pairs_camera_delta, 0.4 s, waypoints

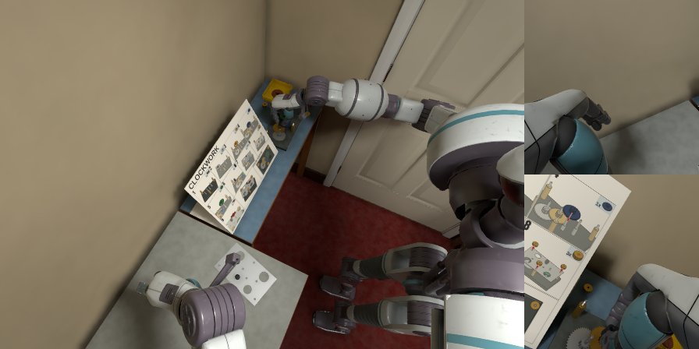R 78 -231 1257, -3 47 88, -86 -47 21, 1, tips 21 42 154, 24 70 155, 9 55 79. L -189 284 693, -2 48 88, 96 25 -12, 119, tips 21 14 152, 30 -130 154, 6 -130 154. Base. Camera 1897, 2 -48 -88

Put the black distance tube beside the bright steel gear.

R: position x=-1 y=+16 z=-4 rotation rx=-0.3 ry=+0.1 rz=-0.2 grip=-1 thumb thumb_x=+0 thumb_y=+6 thumb_z=-2 index index_x=+1 index_y=-7 index_z=-2 middle middle_x=+0 middle_y=+0 middle_z=+0 | L: position x=+0 y=+0 z=+0 thumb thumb_x=+0 thumb_y=+0 thumb_z=+0 index index_x=+0 index_y=+0 index_z=+0 middle middle_x=+0 middle_y=+0 middle_z=+0 | base forward=+0 left=+0 turn_left=+0.0
